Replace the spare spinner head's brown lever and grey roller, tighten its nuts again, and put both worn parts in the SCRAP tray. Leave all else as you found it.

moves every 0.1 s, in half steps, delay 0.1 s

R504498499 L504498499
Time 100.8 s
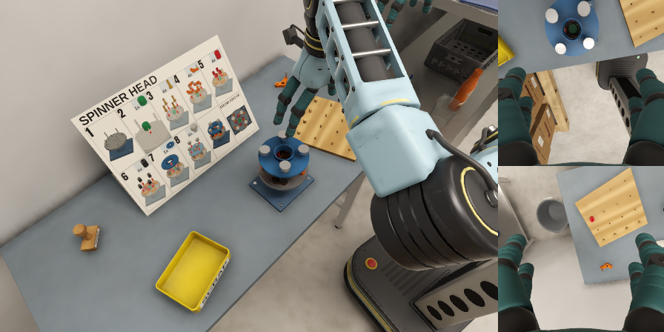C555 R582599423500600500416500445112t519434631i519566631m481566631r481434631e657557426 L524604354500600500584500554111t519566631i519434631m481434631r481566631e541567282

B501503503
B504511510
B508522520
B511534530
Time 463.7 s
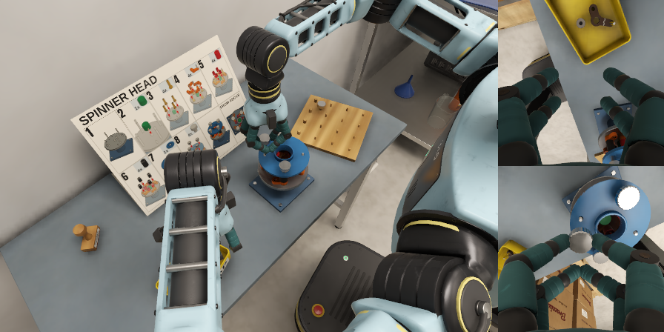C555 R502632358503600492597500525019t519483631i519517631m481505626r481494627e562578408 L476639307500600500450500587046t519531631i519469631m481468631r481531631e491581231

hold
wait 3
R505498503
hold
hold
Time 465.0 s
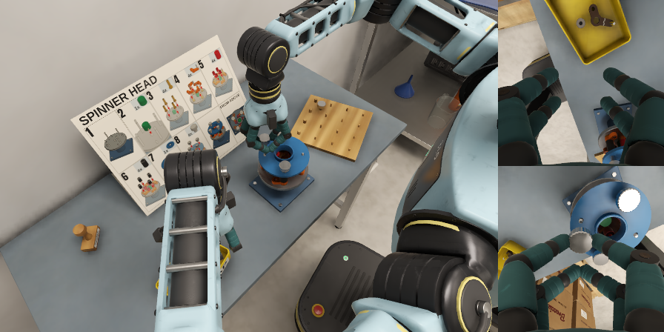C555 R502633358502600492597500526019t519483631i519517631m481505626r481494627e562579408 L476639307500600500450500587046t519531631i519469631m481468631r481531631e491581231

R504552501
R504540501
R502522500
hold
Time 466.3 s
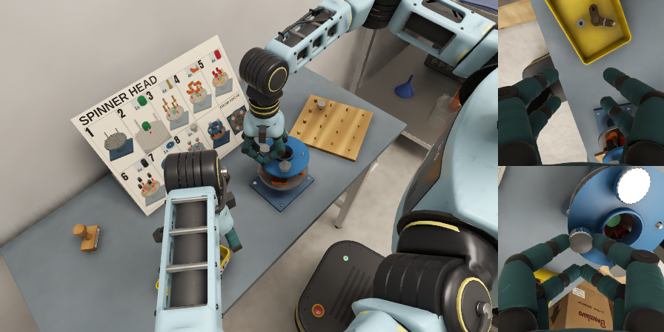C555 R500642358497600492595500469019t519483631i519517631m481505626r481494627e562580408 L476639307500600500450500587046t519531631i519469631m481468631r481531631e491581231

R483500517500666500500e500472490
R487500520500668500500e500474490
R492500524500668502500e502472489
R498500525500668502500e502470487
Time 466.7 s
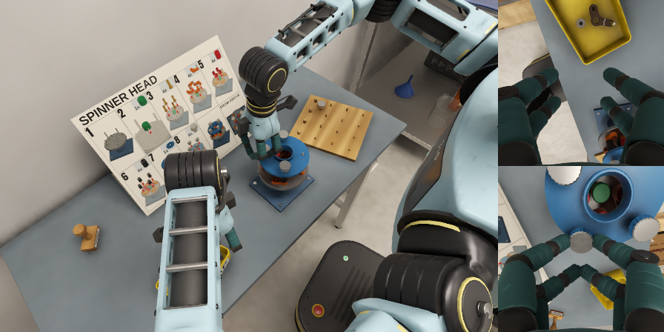C555 R497642361493600497535500406018t519483631i519518631m481505626r481494627e562575407 L476639307500600500450500587046t519531631i519469631m481468631r481531631e491581231

R502500526500666502500e502472487
R508500525500666500500e499472484
R514500522500668500500e499474484
R518500519500668500500e501472484
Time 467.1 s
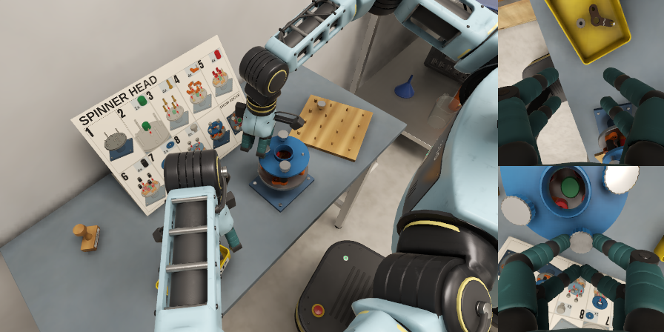C555 R497642364493600504449500414018t519483631i519518631m481505626r481494627e563571405 L476639307500600500450500587046t519531631i519469631m481468631r481531631e491581231

R521500517500668500500e501474484
R524500512500666500500e501474482
R525500506500666500500e501474482
R527500501500668500500e499476480
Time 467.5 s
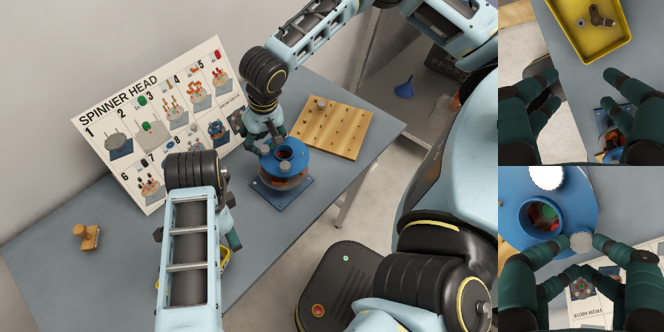C555 R500642367499600508401500486018t519483631i519518631m481505626r481494627e563566403 L476639307500600500450500587046t519531631i519469631m481468631r481531631e491581231

R526500496500668500500t500514495i500475489e501476480
R525500490500668500500e500476478
R522500486500668500500e500476478
R517498483500668500500e500474476
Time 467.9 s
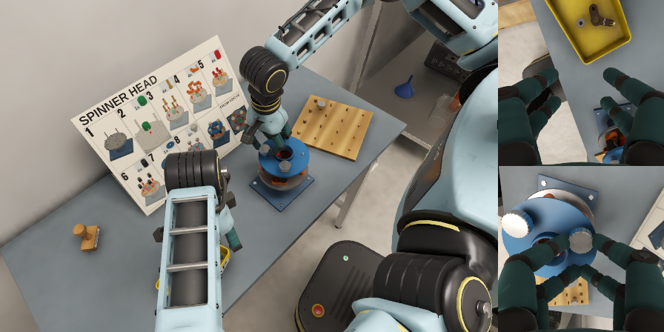C555 R504642365506600505427500569018t518483631i519517631m481505626r481494627e564562400 L476639307500600500450500587046t519531631i519469631m481468631r481531631e491581231

R513496480500668500500e500474476
R508494478500666500500e501482484
R502494477500658500500e500490488
R501494484500618500500
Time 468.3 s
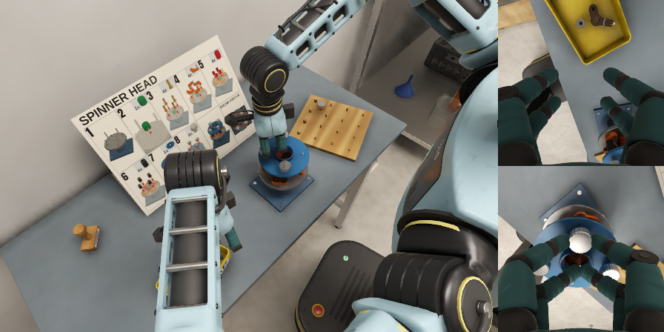C555 R506642362508600499507500600019t518482631i519517631m481505626r481494627e564559397 L476639307500600500450500587046t519531631i519469631m481468631r481531631e491581231

hold
R501494496500530500500
hold
hold
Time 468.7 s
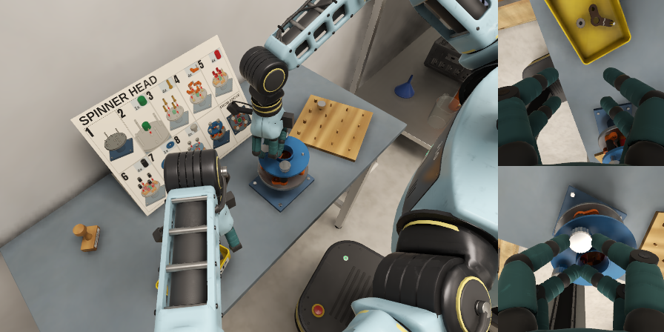C555 R505642361508600497536500593019t518482631i519517631m481505626r481494627e564558396 L476639307500600500450500587046t519531631i519469631m481468631r481531631e491581231

hold
R504498501500498502500t500511496i500481492m500493497r500507497
R504500501500490502500t500504499i500493498m500498499r500502499
R501498508500448502500t500499500i500501500m500501500r500499500
R496496515500400500500t500497500i500503500m500503500r500497500e492522512
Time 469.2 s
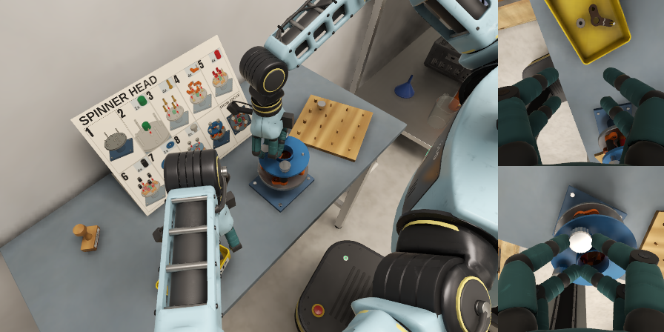C555 R505642361508600497536500593019t518482631i519517631m481505626r481493627e564558396 L476639307500600500450500587046t519531631i519469631m481468631r481531631e491581231

R491496518500360500500t500495500i500505500m500505500r500495500e488530514
R489496516500342500500r500496500e488532514
R490498514500336500500t500498500m500507502r500494502e491530516
R492498512500334500500i500501499m500509503r500492503e495526515
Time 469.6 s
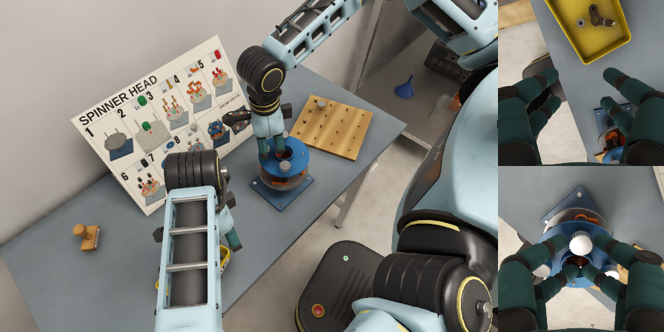C555 R504641363508600503466500594029t518477631i519523632m481510627r481489627e562563399 L476639307500600500450500587046t519531631i519469631m481468631r481531631e491581231

R494498511500334500500m500510503r500492503e497524517
R493500507500334500500m500508503r500493503e499524516
R489498506500334500500m500506502r500495502e499524518
R488500502500334500500e499524518
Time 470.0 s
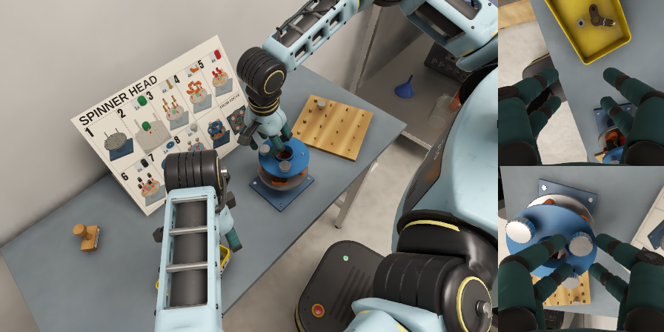C555 R502641365503600508405500533029t518477631i519523631m481519630r481481630e562567402 L476639307500600500450500587046t519531631i519469631m481468631r481531631e491581231

R489498498500334500500r500498500e501524520
R491500493500332500500e501526520
R493498493500332500500r500499500e504528522
R494500491500332500500e503528520
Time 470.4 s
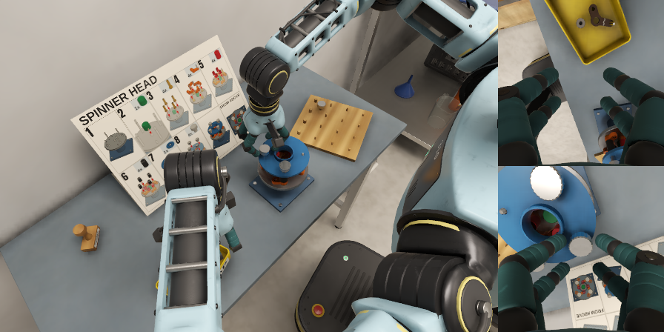C555 R500641364496600507415500447029t518477631i519523631m481522631r481478631e563570405 L476639307500600500450500587046t519531631i519469631m481468631r481531631e491581231

R496500489500334502500e503528520
R498500488500334502500e501530518
R502498486500334502500e501530516
R504498487500334500500e500532514
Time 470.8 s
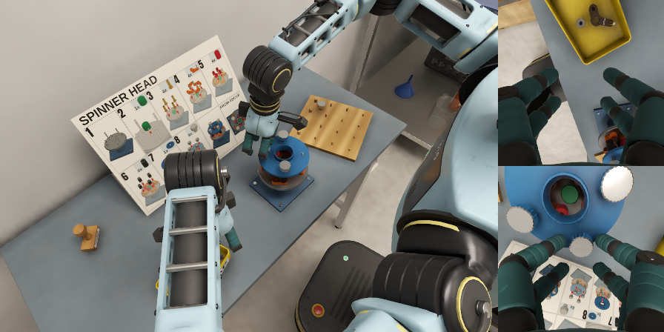C555 R498641362492600501489500401029t518477631i519523631m481522631r481478631e563575408 L476639307500600500450500587046t519531631i519469631m481468631r481531631e491581231

R508498488500334500500e498530511
R510500488500334500500e497530509
R512502486500332502500e495530505
R513504483500332502500e489530498
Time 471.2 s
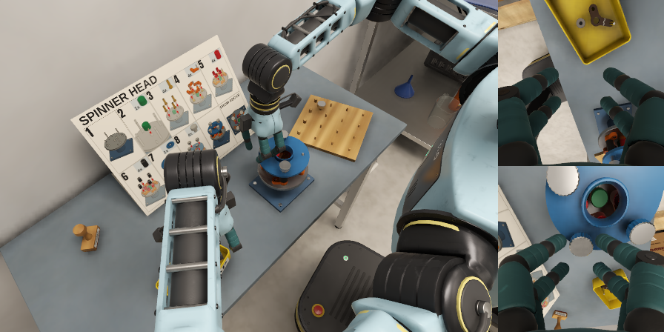C555 R499641360494600494570500429029t518477631i519523631m481522631r481478631e563579410 L476639307500600500450500587046t519531631i519469631m481468631r481531631e491581231

R518504485500332500500e489524494
R520502488500342500500
R517502493500382500500
R512500498
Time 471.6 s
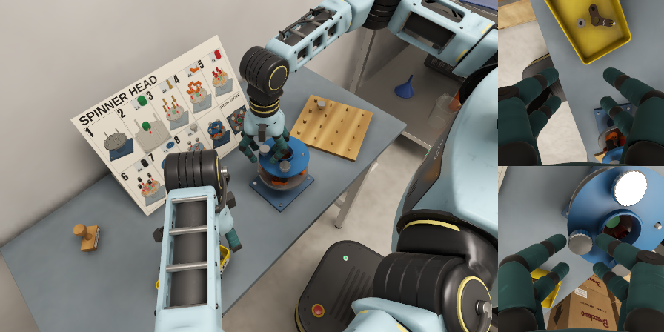C555 R502642358501600492600500508029t518477631i519523631m481522631r481478631e562583409 L476639307500600500450500587046t519531631i519469631m481468631r481531631e491581231

hold
hold
hold
hold
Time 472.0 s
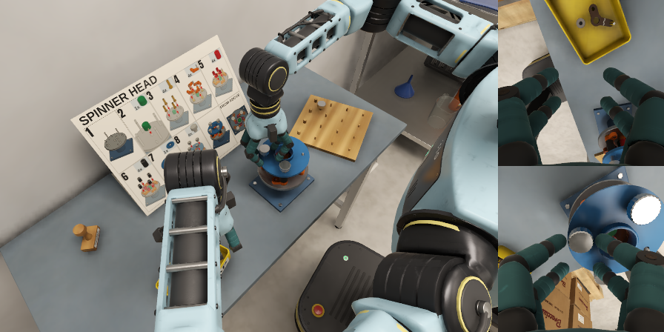C555 R502642358502600492596500528029t518477631i519523631m481522631r481478631e562583409 L476639307500600500450500587046t519531631i519469631m481468631r481531631e491581231

Rt500505500i500496500m500496500r500505500
R504498501498502500500
Rt500505500i500496500m500496500r500505500
R502498500498512500500t500502500i500496500m500496500r500504500
R496498499500552500500t500500499i500496500
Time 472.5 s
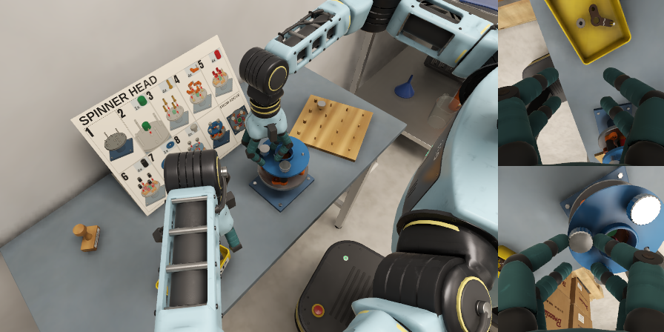C555 R502642358502600492596500527022t518481631i519520631m481518631r481482631e562583409 L476639307500600500450500587046t519531631i519469631m481468631r481531631e491581231

R488498500500600500500t500510497i500488496m500488496r500512496e499488496
R482498503500638500500t500527487i500464479m500465479r500536478e499482494
R479500506500658500500t500539473i500450455m500453456r500548455e501478494
R482500511500664500500t500538472i500450453m500460460r500540459e501478494
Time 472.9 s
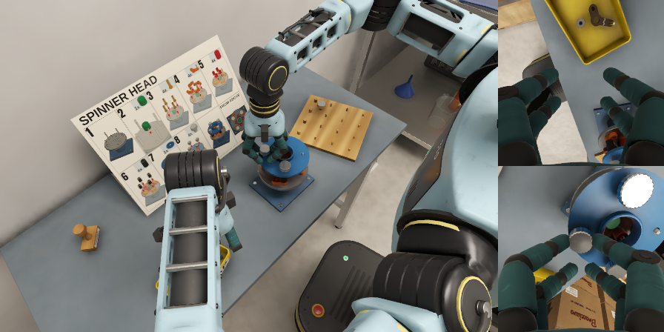C555 R500642358498600492598500478018t518483630i519517631m481506627r481495627e562581409 L476639307500600500450500587046t519531631i519469631m481468631r481531631e491581231

R484498515500666500500t500535478i500452460m500465469r500535468e501474492
R489498518500666500500t501533480i500453463m500467472r500534471e500472490
R492498522500666500500t501532481i500454464r500533472e500474490
R498498523500668502500i500454465m500468474r500532473e500472488
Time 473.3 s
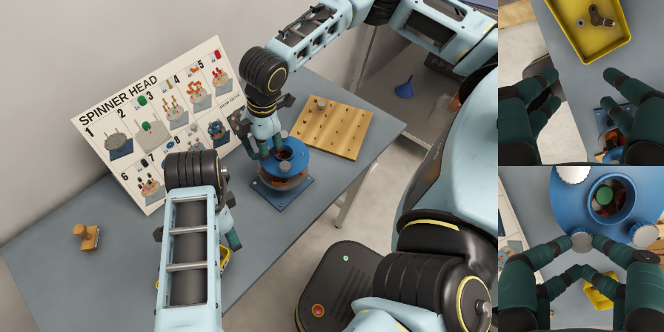C555 R497642360493600496545500410017t518484630i519517631m481505626r481496626e562577408 L476639307500600500450500587046t519531631i519469631m481468631r481531631e491581231

R502498524500668502500t500531482i500455466m500469475r500532474e500472488
R508498525500668500500t500530483i500456467m500469476r500531475e500472486
R512498522500666500500i500456468e500474486
R518498519500666500500m500470477r500530476e499474484
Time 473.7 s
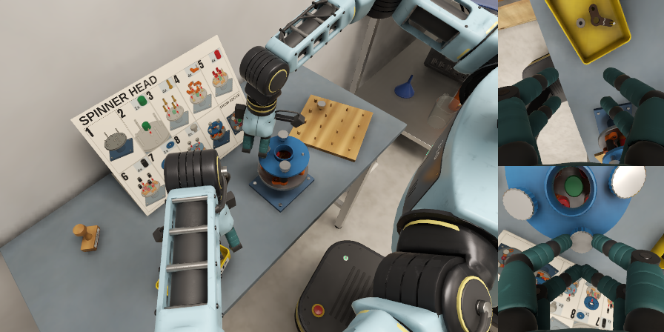C555 R497642364492600503468500405017t519484630i519517631m481505626r481496626e563574407 L476639307500600500450500587046t519531631i519469631m481468631r481531631e491581231

R521498517502666500500t500529484i500457469e499476484
R524498512500668500500i500457470m500471478r500529477e499476484
R526500508500668500500e499476484
R527500501500668500500e499476484
